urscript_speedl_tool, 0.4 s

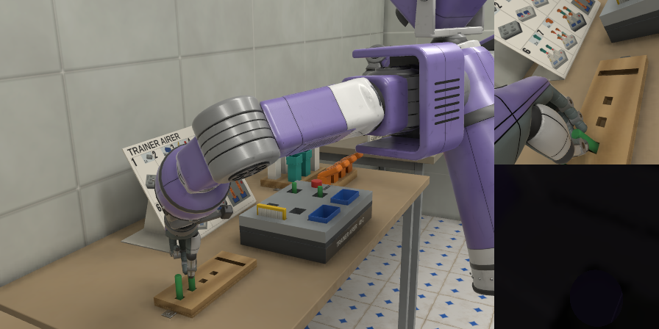R 347 321 1496, 0 100 0, -60 0 -80, 62, tips 15 8 125, 24 85 126, 6 85 126, -10 40 66. L -139 497 967, 0 100 0, 22 0 -97, 6, tips 16 -38 124, 23 -60 125, 7 -57 125, -10 -40 64. Base. Camera 563, -1 27 96, 100 4 0

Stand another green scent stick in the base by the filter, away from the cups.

speedl(in_tool([0.000, 0.000, 0.000, 0.00, 0.00, 0.00]), a=5) # right
rq_move(88) # right
set_thumb([0.000, 0.000, 0.000]) # right
set_index([0.000, 0.000, 0.000]) # right
set_middle([0.000, 0.000, 0.000]) # right
set_ring([0.000, 0.000, 0.000]) # right
speedl(in_tool([0.010, -0.011, -0.081, 0.00, 0.01, 0.02]), a=5) # left
rq_move(255) # left
set_thumb([-0.001, 0.004, 0.002]) # left
set_index([-0.001, 0.002, 0.000]) # left
set_middle([0.000, 0.000, 0.000]) # left
set_ring([0.000, 0.000, -0.010]) # left
set_base([0.000, 0.000, 0.000])
